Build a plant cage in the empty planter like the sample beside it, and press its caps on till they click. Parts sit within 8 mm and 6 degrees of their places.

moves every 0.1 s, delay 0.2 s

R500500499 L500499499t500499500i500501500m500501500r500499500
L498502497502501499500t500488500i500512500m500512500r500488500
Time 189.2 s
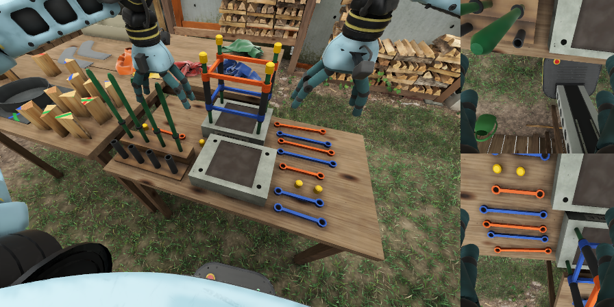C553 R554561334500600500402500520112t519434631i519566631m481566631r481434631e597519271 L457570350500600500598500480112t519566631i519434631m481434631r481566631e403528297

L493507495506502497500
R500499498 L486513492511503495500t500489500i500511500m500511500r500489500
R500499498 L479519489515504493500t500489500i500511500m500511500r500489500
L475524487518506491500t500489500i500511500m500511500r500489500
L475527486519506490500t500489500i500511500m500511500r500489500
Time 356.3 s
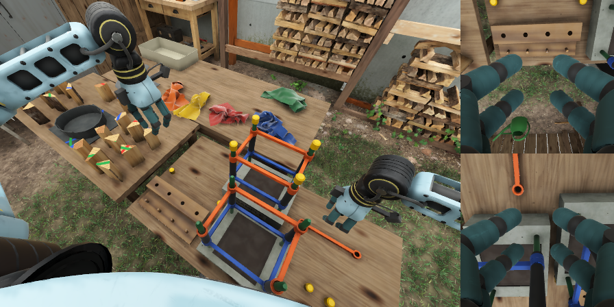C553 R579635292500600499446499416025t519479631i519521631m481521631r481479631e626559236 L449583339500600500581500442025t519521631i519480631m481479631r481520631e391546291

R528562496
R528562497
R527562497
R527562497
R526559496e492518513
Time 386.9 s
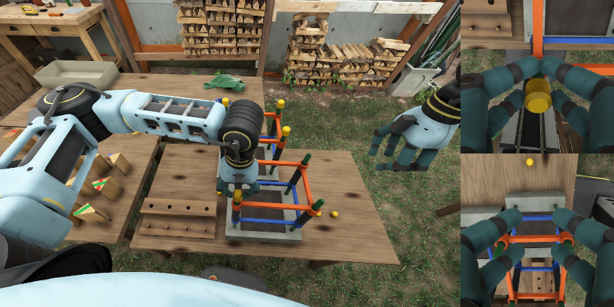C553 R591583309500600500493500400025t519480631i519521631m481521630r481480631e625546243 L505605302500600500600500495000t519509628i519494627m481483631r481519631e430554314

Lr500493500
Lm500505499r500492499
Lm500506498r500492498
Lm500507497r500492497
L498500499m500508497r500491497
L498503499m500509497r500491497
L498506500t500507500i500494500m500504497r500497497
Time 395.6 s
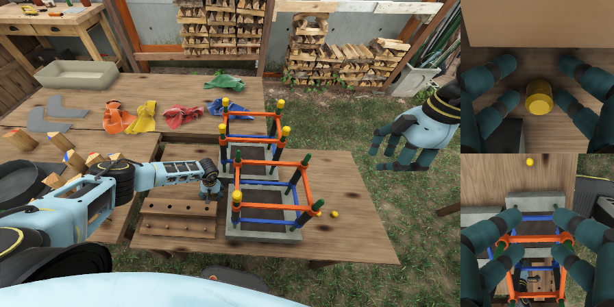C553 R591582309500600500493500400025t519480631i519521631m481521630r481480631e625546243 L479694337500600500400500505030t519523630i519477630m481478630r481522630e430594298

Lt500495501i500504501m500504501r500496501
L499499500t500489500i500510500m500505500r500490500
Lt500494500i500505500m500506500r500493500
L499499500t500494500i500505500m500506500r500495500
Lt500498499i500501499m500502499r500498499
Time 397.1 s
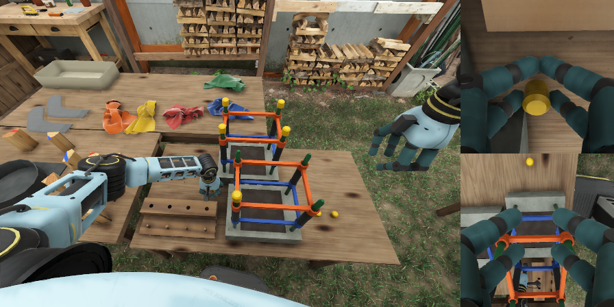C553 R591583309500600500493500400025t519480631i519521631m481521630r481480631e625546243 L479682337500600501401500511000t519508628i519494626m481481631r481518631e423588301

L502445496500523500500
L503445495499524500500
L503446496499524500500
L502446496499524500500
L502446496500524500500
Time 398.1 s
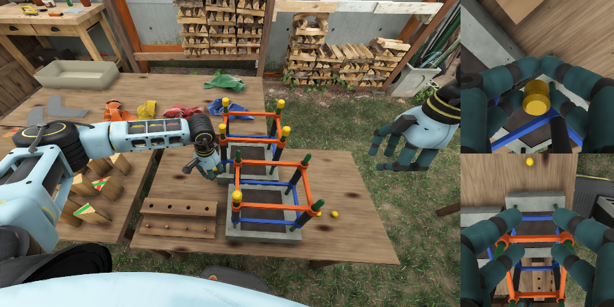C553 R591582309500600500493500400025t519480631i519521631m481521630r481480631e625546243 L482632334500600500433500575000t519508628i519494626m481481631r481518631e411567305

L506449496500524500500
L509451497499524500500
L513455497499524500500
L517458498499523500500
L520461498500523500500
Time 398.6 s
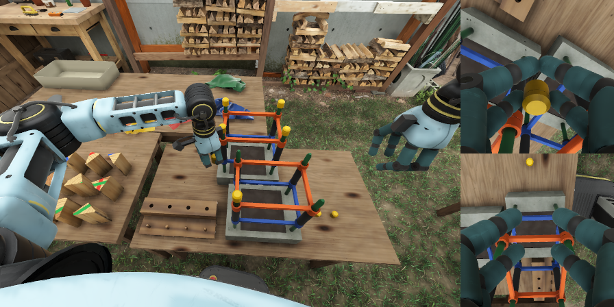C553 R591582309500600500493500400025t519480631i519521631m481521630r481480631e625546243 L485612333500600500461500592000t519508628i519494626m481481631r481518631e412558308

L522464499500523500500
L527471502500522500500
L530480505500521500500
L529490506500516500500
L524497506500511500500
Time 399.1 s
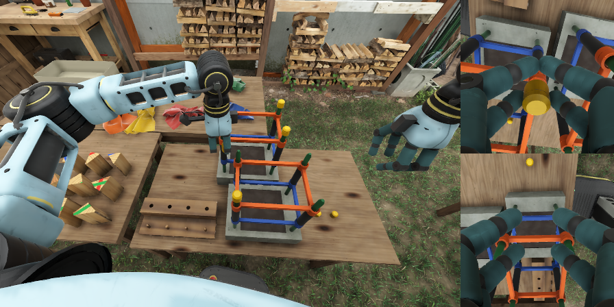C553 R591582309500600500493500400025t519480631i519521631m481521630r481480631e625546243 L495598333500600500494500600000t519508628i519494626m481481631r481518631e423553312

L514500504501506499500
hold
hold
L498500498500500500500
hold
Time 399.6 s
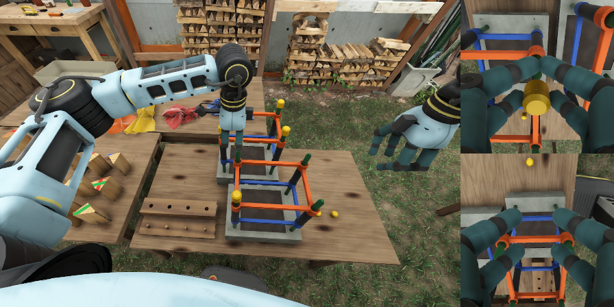C553 R591582309500600500493500400025t519480631i519521631m481521630r481480631e625546243 L502597335500600500505500600000t519508628i519494626m481481631r481518631e429552314

L499500499
hold
hold
hold
L499506498501500500500
L499512498502500501500
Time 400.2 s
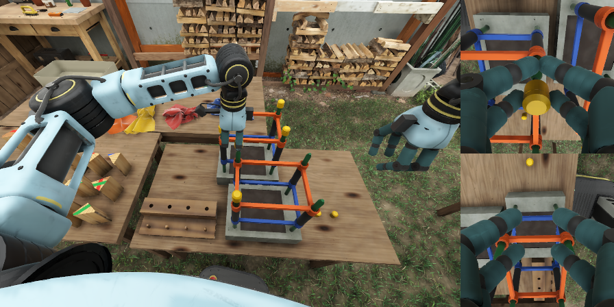C553 R591582309500600500493500400025t519480631i519521631m481521630r481480631e625546243 L502598335500600500505500600000t519508628i519494626m481481631r481518631e429552314

L499517498
L499517499
L499515499
L499513499
hold
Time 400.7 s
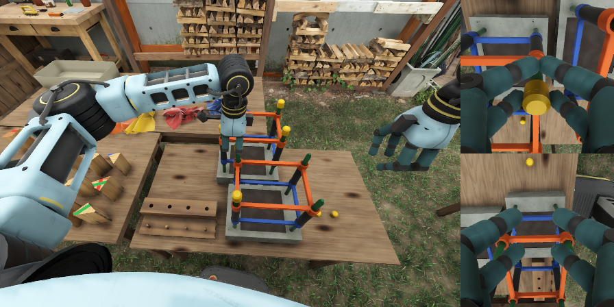C553 R591582309500600500493500400025t519480631i519521631m481521630r481480631e625546243 L502604335499600501505499600000t519508628i519494626m481481631r481518631e429555314

hold
L499500499
L499500499
hold
Li500501500r500486495
L499500499t500504501i500496502m500509497r500491497
L499502499t500512502i500487503m500500499r500501499
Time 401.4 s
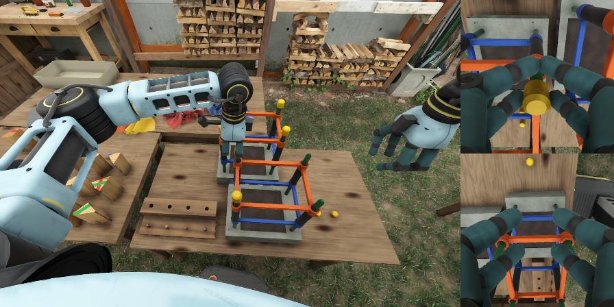C553 R591582309500600500493500400025t519480631i519521631m481521630r481480631e625546243 L502606335499600501505499600000t519508628i519494627m481481631r481518631e429556314

L504508499t500517503i500481504m500494500r500508500
L509515499499500499500m500493500r500508500
L512525499i500490502m500493501r500508501
L512532499499500499500m500496501r500503501
L508535498m500499500
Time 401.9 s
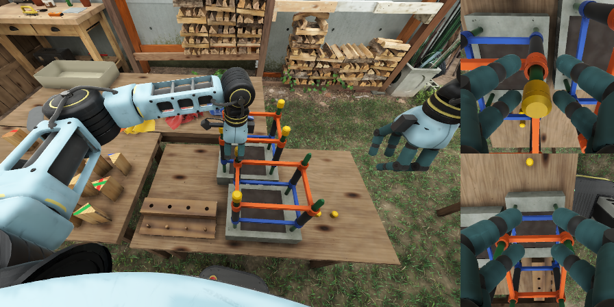C553 R591582309500600500493500400025t519480631i519521631m481521630r481480631e625546243 L505613335499600500505500600034t519525631i519476631m481474631r481526631e431558314

L503534498
L499529498
L498523499
L499517499
L499515499
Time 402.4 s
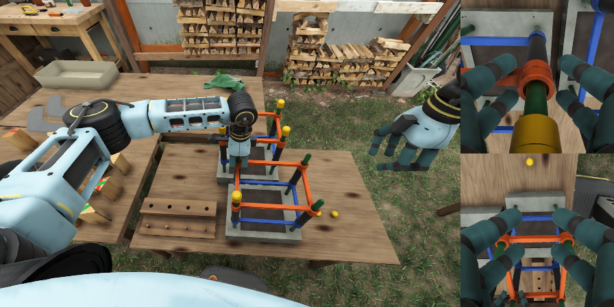C553 R591582309500600500493500400025t519480631i519521631m481521630r481480631e625546243 L507625335500600500505500600035t519526631i519475631m481474631r481526631e433564314

hold
L498514500
hold
hold
hold
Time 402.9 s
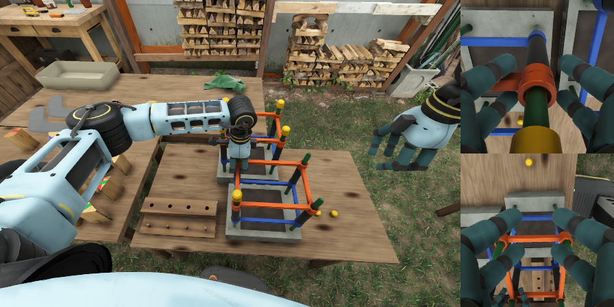C552 R591583310500600500493500400025t519480631i519521631m481521630r481480631e625546245 L508626336501600501505499600035t519526631i519475631m481474631r481526631e434565315

L497504500
L497493500e499494501
L498478500e498487502
L497463500
L493456498
L488460497t500493500i500506500m500505501r500493500
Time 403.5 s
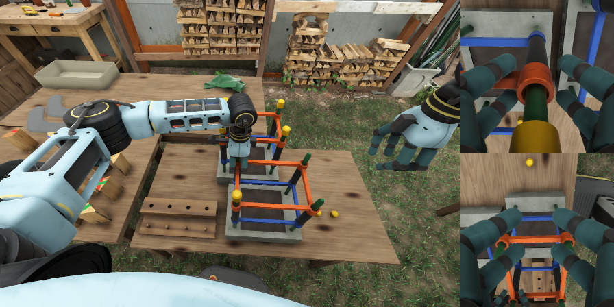C553 R591583309500600499493499400025t519480631i519521631m481521630r481480631e624545243 L507622335500600500505500600035t519526631i519475631m481474631r481526631e433561313

L486470498t500489500m500511501r500489500
L487479500t500494500m500510500r500494500
L491489501t500495500i500506500r500494500
Lt500498499i500502499m500503499r500497499
Lt500495498i500506498m500508497r500492497
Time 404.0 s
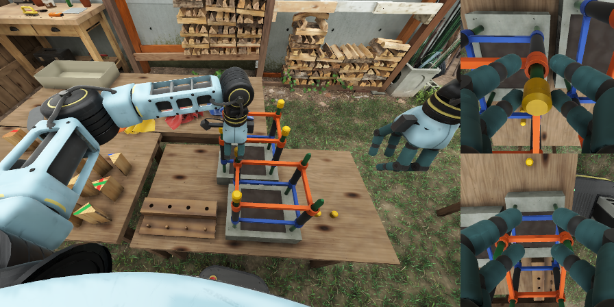C553 R591582309500600500493500400025t519480631i519521631m481521630r481480631e625546243 L503608335500600500505500600021t519517631i519480631m481482632r481519632e429556314

Lt500493497i500510496m500513495r500487495
Lt500492497i500513495m500516493r500484493
L498498499m500516494r500484494
L498495499i500505498
L498491499t500507503i500492504m500502500r500498500
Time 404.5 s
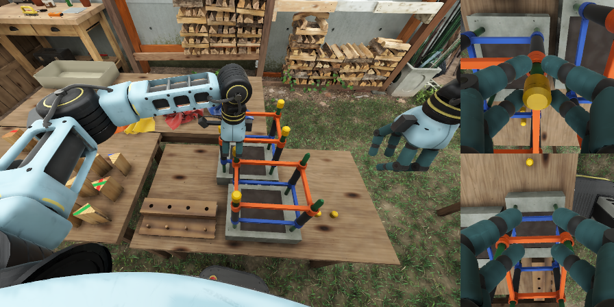C553 R591583309500600500493500400025t519480631i519521631m481521630r481480631e624546243 L502607335500600500505500600000t519508628i519493627m481483631r481517631e428556314

hold
Lm500503500r500497500
L498497498m500504499r500496499
Lm500505499r500495499
Lm500505498r500494498
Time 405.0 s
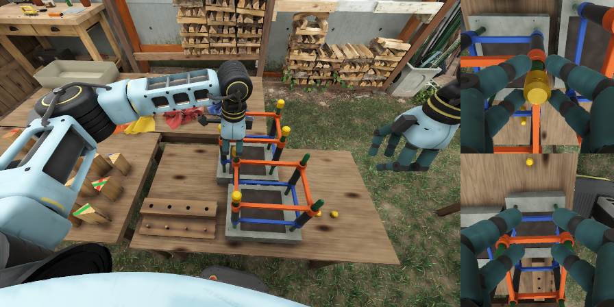C553 R591583309500600500493500400025t519480631i519521631m481521630r481480631e624546243 L502605335500600500505500600012t519514631i519486630m481482632r481518632e428555314

Lt500507500i500493500m500499498r500500498
Lt500510500i500490500m500495498r500505498
Lm500494498r500506498
Lm500494499r500506499
Lm500497500r500503500
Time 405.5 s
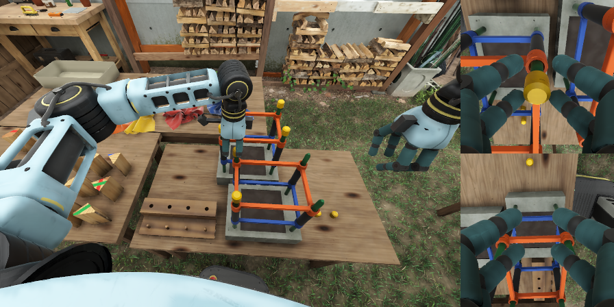C553 R591583309500600500493500400025t519480631i519521631m481521630r481480631e625546243 L502605335500600500505500600031t519524631i519477631m481478630r481522630e429555314

hold
Lm500500501r500500501
L497501500m500500501r500500501
L494503500
L494505500
L496505499
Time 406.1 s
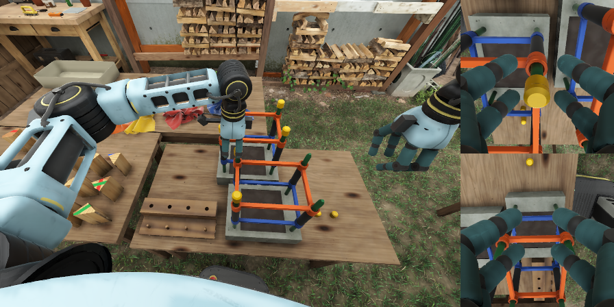C553 R591583309500600500493500400025t519480631i519521631m481521630r481480631e625546243 L501605335500600500505500600033t519525631i519476631m481476631r481524631e428555314

hold
L499501499
hold
L499500499t500495500i500509500m500505500r500495500
hold
Li500504500m500505500r500495500
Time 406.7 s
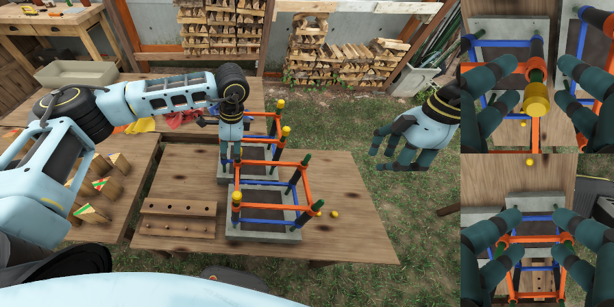C553 R591583309500600500493500400025t519480631i519521631m481521630r481480631e625546243 L501607335500600500505500600032t519524631i519476631m481476631r481524631e427556313

Lt500495500i500504500m500505500r500495500
Lm500505500r500495500
Lt500499500i500501500m500502499r500498499
Lt500498499i500505498m500507497r500493497
Lt500495497i500510496m500513495r500487495
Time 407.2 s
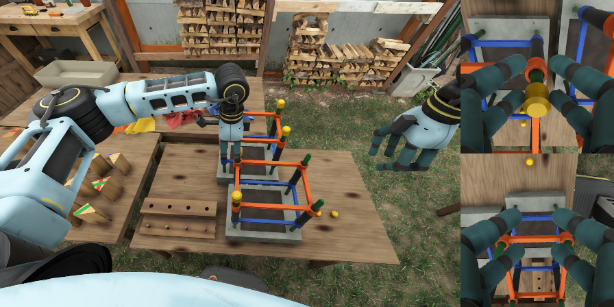C553 R591583309500600500493500400025t519480631i519521631m481521630r481480631e625546243 L501607335500600500505500600016t519517631i519484631m481481631r481519631e427556313

Lt500493497i500512495m500515494r500485494
hold
hold
Li500501500r500486495
hold
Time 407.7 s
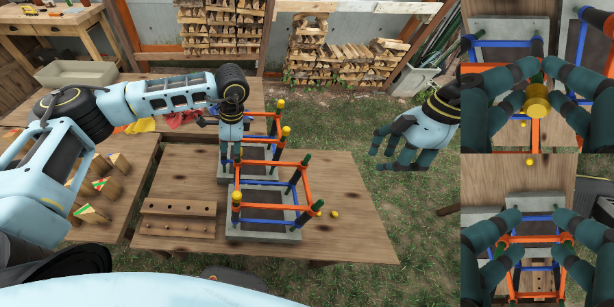C553 R591583309500600500493500400025t519480631i519521631m481521630r481480631e625546243 L501607335500600500505500600000t519510628i519495627m481482631r481518631e427556313

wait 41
L500498499
L502498498
L503496498
L502493498
L501493499
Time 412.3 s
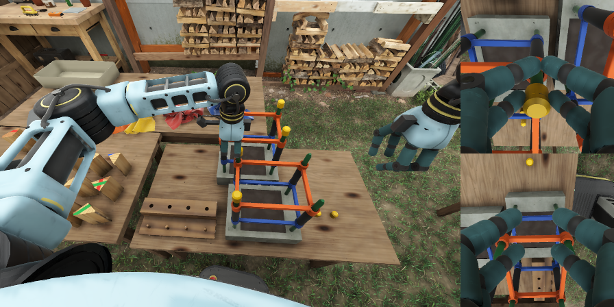C553 R591583309500600500493500400025t519480631i519521631m481521630r481480631e625546243 L502606335500600500505500600000t519510628i519495627m481482631r481518631e428556314

hold
L499497499
L499497499
hold
hold
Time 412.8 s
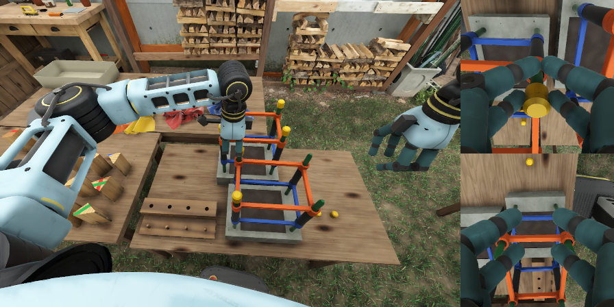C553 R591583309500600500493500400025t519480631i519521631m481521630r481480631e625546243 L502605335500600500505500600000t519510628i519495627m481482631r481518631e429555314

hold
hold
R502510500t500494500i500506500m500506500r500494500 L497502498
R506523501 L496504497m500514495
R511539502 L496504497t500504501i500496501m500509497r500491497
R515551502 L498499498t500510502i500486503m500499499r500501499
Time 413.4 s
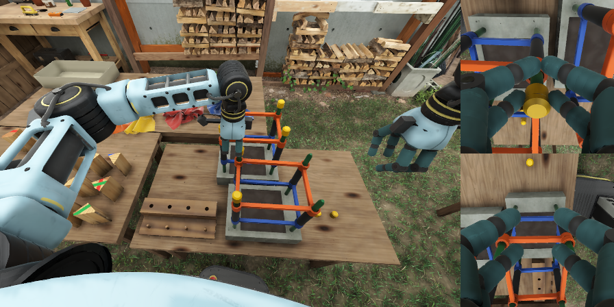C553 R592586309500600500493500400033t519476631i519524631m481524630r481476631e625547242 L502606335500600500505500600000t519510628i519495627m481482631r481518631e428555314

R517559503 L498489499t500514503i500480504m500493500r500507500
R518563503501499500500r500499500 L496478499t500512502i500483503m500492500r500508500
R518564502 L482472500i500489502r500507501
R518565502 L466472501
R517564501 L451474503m500499500r500501500
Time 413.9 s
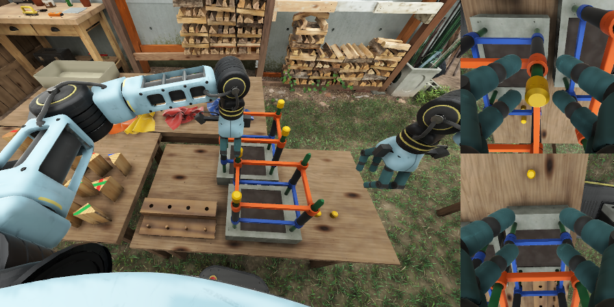C553 R600614311499600499494499400036t519474631i519527631m481527630r481474631e625553240 L498599335500600500505500600034t519526631i519475631m481474631r481525631e426553313

R517564501 L442478504
R517564501e496515508 L438480505
R518565501e495515510 L438481504
R519565501 L438481504
R519565501501499499500 L439482504
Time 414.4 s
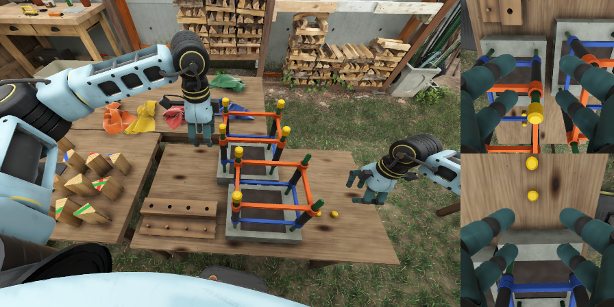C553 R607640312499600499494499400036t519474631i519527631m481527630r481473631e625560242 L476591337501600501505499600036t519526631i519474631m481474631r481526631e407550305

R519564501 L442482504
R518564502 L447484503
R517561502 L458487502
R516556502 L471491501
R513544502 L484495500
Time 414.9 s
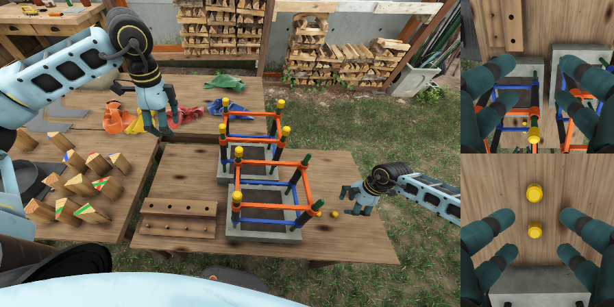C553 R616668313499600499495499400036t519474631i519527631m481527630r481473631e619571250 L453583339501600500505500600036t519526631i519474631m481474631r481526631e393548294

R510531501
R505517500
hold
hold
hold
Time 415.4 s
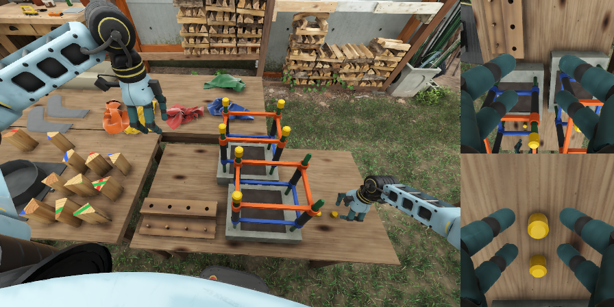C553 R620682314500600500495500400036t519474631i519527631m481527630r481473631e613579254 L449582339500600500505500600036t519526631i519474631m481474631r481526631e392548292

hold
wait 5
R499507499
R499516499
R499523499
R500525499t500505500i500495500m500495500r500505500
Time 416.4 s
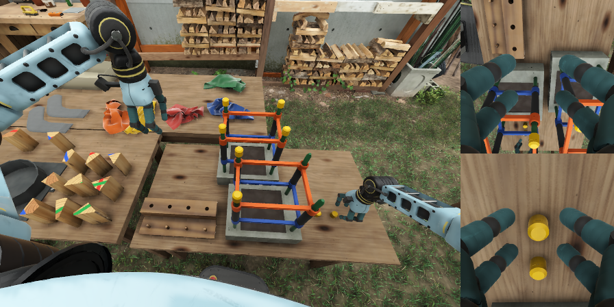C553 R620684314500600500495500400036t519474631i519527631m481527630r481473631e612580255 L449582339500600500505500600036t519526631i519474631m481474631r481526631e392548292

R500523499t500511500i500489500m500489500r500512500
R499518499i500489500r500511500
R500511499t500502500i500496499m500496500r500504499
Rt500503498i500493497m500492497r500508497
Rt500506497i500489495m500487495r500513494
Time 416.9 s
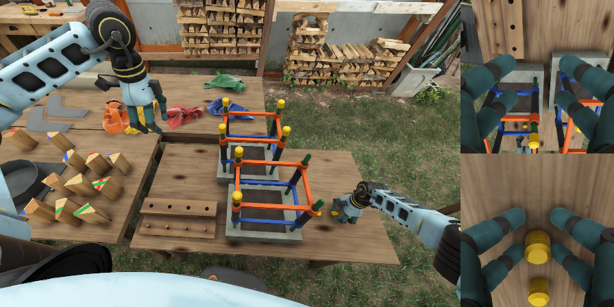C553 R620693314500600500495500400017t519483631i519517631m481520631r481481631e605587258 L449582339500600500505500600036t519526631i519474631m481474631r481526631e392548292

Rr500513495
Ri500493498
R499498499t500501500
R499489499i500499500
R498478499
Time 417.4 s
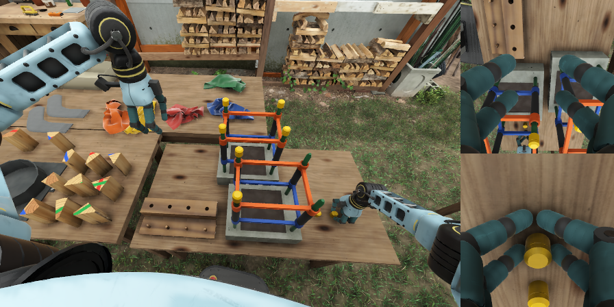C553 R620693314500600500495500400001t519489628i519506626m481519630r481482630e605587259 L449582339500600500505500600036t519526631i519474631m481474631r481526631e392548292

R494463496
R487453493 L500499498
R480447490
R474444487
R471443487
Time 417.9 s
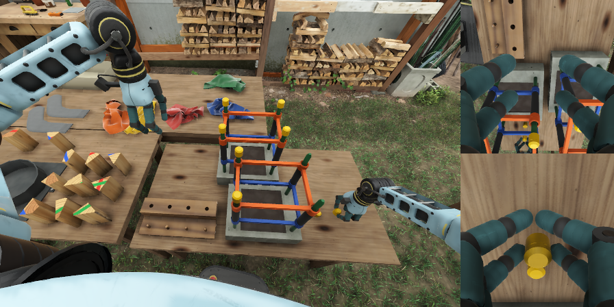C553 R615676312501600500495500400001t519489628i519506626m481519630r481482630e616576251 L449582339500600500505500600036t519526631i519474631m481474631r481526631e392548292

R470443486
R470444487e513474482
R470444487
R470444487
R469444486
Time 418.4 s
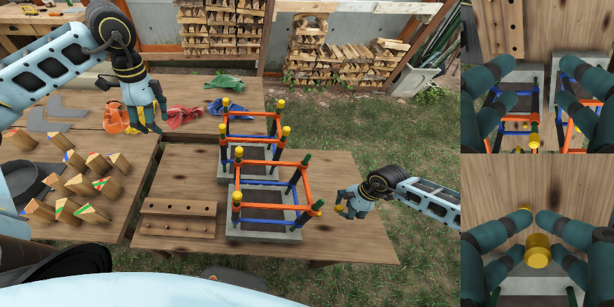C553 R603654307501600501495501400001t519489628i519506626m481519630r481482630e624564241 L449582339500600500505500600036t519526631i519474631m481474631r481526631e392548292

R469443488
R469443489
R468444491
R467444493
R467444494
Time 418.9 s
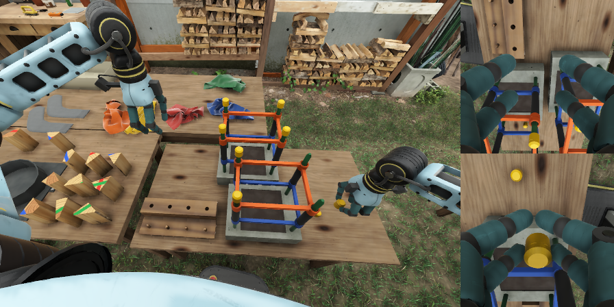C553 R590630302500600501495501400001t519489628i519506626m481519630r481482630e626557237 L449582339500600500505500600036t519526631i519474631m481474631r481526631e392548292

R467444496
R466445497e496487520
R465447496e495485523
R465456491
R467468484
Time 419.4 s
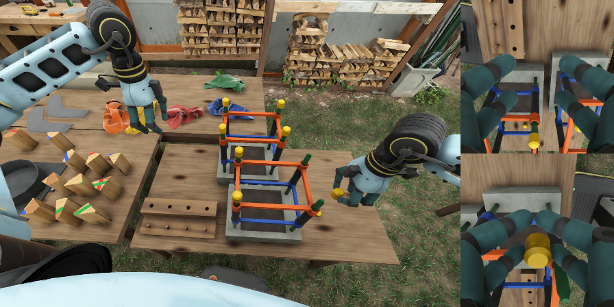C553 R576606301500600501495501400001t519489628i519506626m481519630r481482630e625552242 L449582339500600500505500600036t519526631i519474631m481474631r481526631e392548292

R473483481
R481494482
R490499488
hold
hold
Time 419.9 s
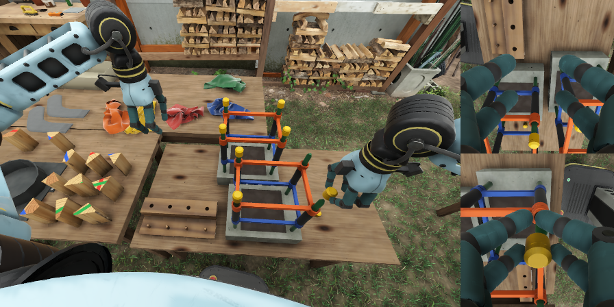C553 R565598294500600500495500400001t519489628i519506626m481519630r481482630e624550246 L449582339500600500505500600036t519526631i519474631m481474631r481526631e392548292

hold
hold
hold
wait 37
R500506499501500501500
R500513499501500502500
